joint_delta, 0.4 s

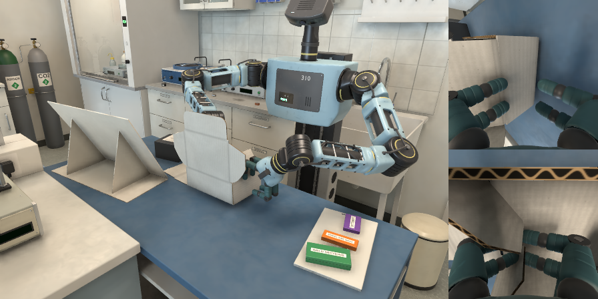R joints 86 35 -102 99 78 -74 -23, 487 -115 888, 11 -1 -99, 0 100 -1, 0, tips 19 -4 106, 19 4 105, -19 6 107, -19 -13 110. L joints 42 40 -45 97 90 -74 -53, 481 71 940, -1 -70 -72, 1 72 -70, 36, tips 19 25 110, 19 -27 111, -19 -27 111, -19 25 110. Torso joints 719. Base. Camera 1176 582 1407, -69 -62 -38, -67 74 1

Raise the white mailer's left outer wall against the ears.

R497476502492499497507500t500504498i500495496m500492493r500516490 L516467478491474503525504t500499500i500491503m500492502r500499499 B500500500
